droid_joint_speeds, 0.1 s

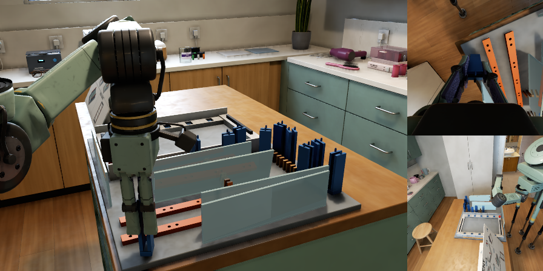R joints -29 107 63 143 58 92 -76, 391 -193 81, 0 0 -100, 67 74 0, 25. Torso joints 618. Base. Camera 149 -623 405, 60 71 -37, 75 -66 -3

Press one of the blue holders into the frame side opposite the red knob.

[-0.16, 0.08, -0.42, -0.23, -0.37, 0.27, 0.15, 1.00, 0.000, 0.000, 0.000, 0.00]
